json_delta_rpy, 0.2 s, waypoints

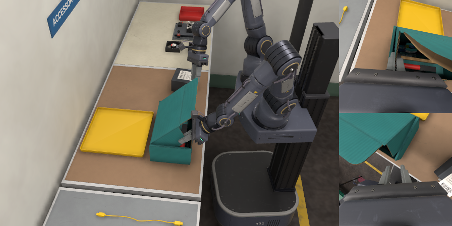R 388 -13 215, 11 39 -91, 41 -85 -32, 26. L 467 296 134, 71 -11 -69, -10 -99 6, 2. Base. Camera 551 1307 1199, -2 -74 -67, -100 4 0

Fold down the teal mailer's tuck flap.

{"right": {"position": {"x": -0.1, "y": 6.8, "z": 6.7}, "rotation": {"roll": 15.5, "pitch": 15.7, "yaw": -8.0}}, "left": {"position": {"x": 0.7, "y": -0.4, "z": -1.0}, "rotation": {"roll": -0.1, "pitch": 0.3, "yaw": 0.0}, "grip": 0.04}}
